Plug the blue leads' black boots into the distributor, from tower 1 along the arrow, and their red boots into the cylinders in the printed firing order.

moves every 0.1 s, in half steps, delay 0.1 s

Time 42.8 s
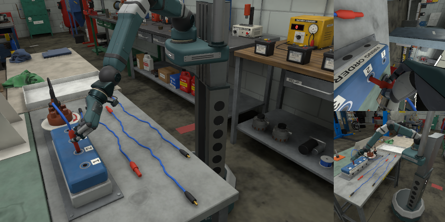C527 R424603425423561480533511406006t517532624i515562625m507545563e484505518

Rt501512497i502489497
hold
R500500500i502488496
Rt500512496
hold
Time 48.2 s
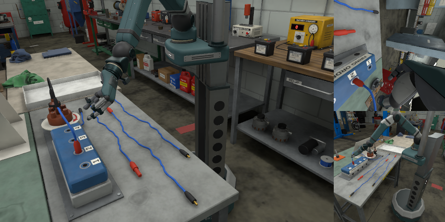C527 R441582430423558473541512410032t516514624i515580625m506544574e495484527

R580474560500502484500
R555486579501508480500
R527494595501516480500
R494502600501522480500
R467506600501526482500
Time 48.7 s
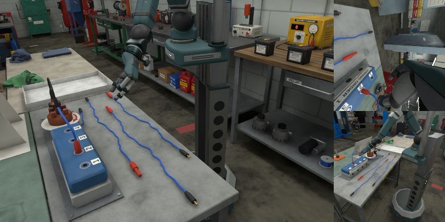C527 R458576449432569476537505407032t516514624i515580625m507544574e504469541

R454510598500528484500
R450512598500530484500
R448512598498532486500
R447512600498532486500
R444512597498534486500
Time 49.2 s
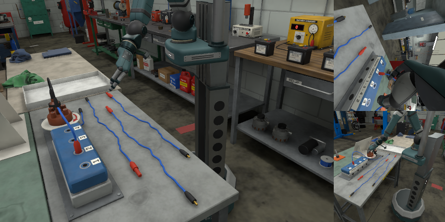C527 R449578476439579492512500401032t516514624i515580625m507544574e501463552

R440514594498534486500
R439516590498534488500
R439518588498536488500
R435520586496536487500
R434522583495536489500
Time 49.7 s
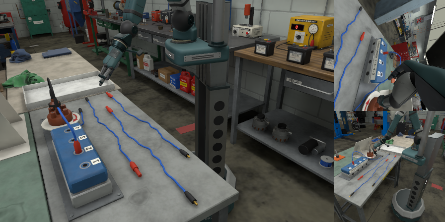C527 R434583501450586508480497402032t516514624i515580625m507544574e496462559

R430524581495536489500
R428524577495536489500
R424526576495536489500
R421530576493536489500
R419532573493536491500
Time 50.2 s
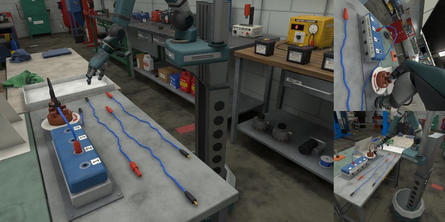C527 R417590522464592518449497414032t516514624i515580625m507544574e486465563

R419532573493534491500
R419532575493534491500
R419532575493534491500
R421536576491534493500
R423542572493532493500
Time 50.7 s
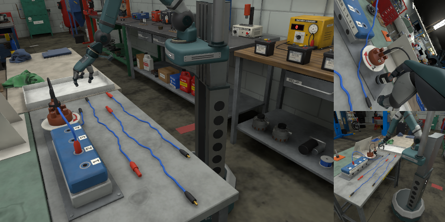C527 R396599541480596520423498436032t516514624i515580625m507544574e471473568

R432558563493526493500
R444574553495522495500
R462582537496514499500
R481580520498506500500
R495560507500502500500
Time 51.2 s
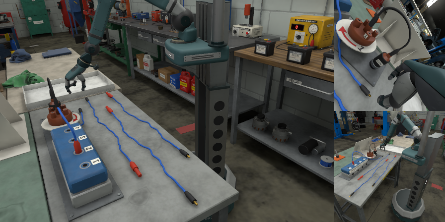C527 R381616555490598518411499455032t516514624i515580625m507544574e455489572

R500536502
R500518500
R500510500
R500504500
R500502500
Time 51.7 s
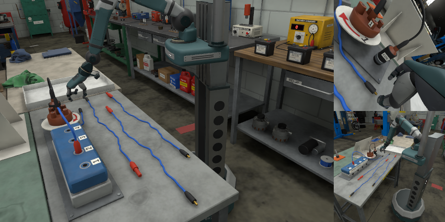C527 R380625556491598518410499456032t516514624i515580625m507544574e450496572

hold
hold
R503512496t500505500i500495500
R505524493500498500500
R506534489500496500500i500495500
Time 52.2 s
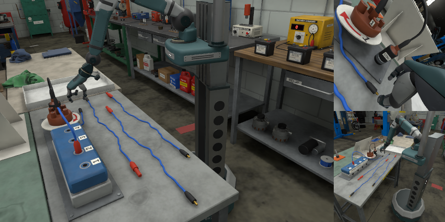C527 R380627556491598518410499455029t516516624i515577625m507544574e450497572

R506540485502496502500t499503500i500495500
R506546485500496502500t499503500
R506546489500496500500t500503500i500495500
R505538495t500503500i500496500
R502526498t500503500i500496500
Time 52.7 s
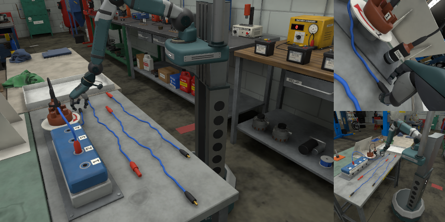C527 R382639553490598518412499452021t515521624i515571625m507544574e446506569

R500514500t500503500i500495500
R500504500t500503500
Rt500503500i500495500
Rt500504500i500495500
R500500500t500501500i500495500
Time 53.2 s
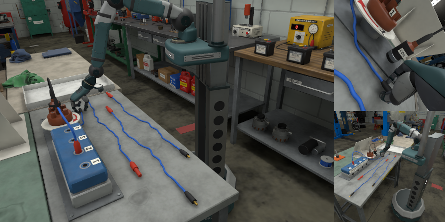C527 R382641553489598518412499452014t515525624i515564625m507544574e445509568

Rt500498500i501495500
Ri501495500
Ri501495500
R500500500502496502500i500495500
R500500500506492503500t500501500i500497500
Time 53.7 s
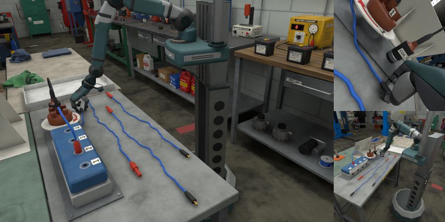C527 R382641553489598518412499452011t515524624i516558626m507544574e445509568

R502500498509486505500t500505499i500496498m500500499
R502500498513480508500t501510498i502492496m500500497
R504500499517476510500t501514497i502488495
R505500497519474511500m500500497
R503500496518474513500t501513497m500500497
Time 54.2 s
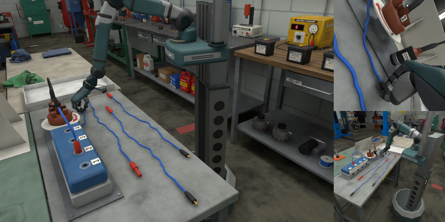C527 R382641553478594527422500438006t515527624i517554624m507544571e445509567

R502502498518474513500t501513497i502489496m500500497
R504502499518476513500t501513497i502488496m500500497
R506502499518476515500m500500497
R504502499520476517500
R504502499520476517500i502488495m500500497
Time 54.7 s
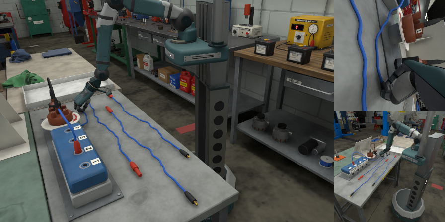C527 R382641552459584535438503422004t516529624i516553625m507544567e445510566

R504504499520478519500
R504504499517478521500
R506504501517480523500m500501498
R506504501519480523500
R504506501519482523500
